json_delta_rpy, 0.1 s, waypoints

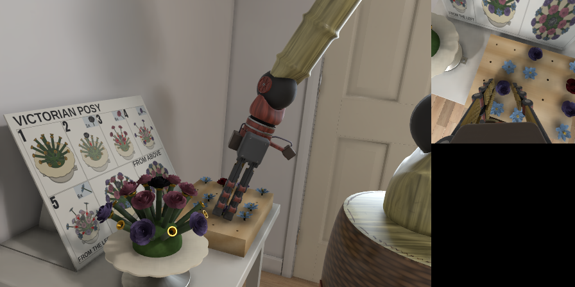R 422 -76 67, 31 4 -95, 12 -99 0, 42. Base. Camera 368 641 390, 11 -96 -25, -99 -14 7

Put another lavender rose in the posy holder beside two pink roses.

{"arm": {"position": {"x": 0.2, "y": 0.7, "z": 0.3}, "rotation": {"roll": -0.5, "pitch": -0.1, "yaw": 0.0}, "grip": 0.24}, "base": {"forward": 0.0, "left": 0.2, "turn_left": 0.0}}
